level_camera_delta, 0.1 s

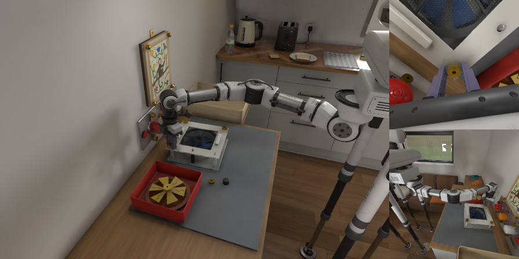R -105 700 900, -1 100 0, 64 0 -77, 30. Base. Camera 798, 0 57 82, 100 0 0

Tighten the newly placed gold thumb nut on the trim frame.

R500500500500500500470 B500500500
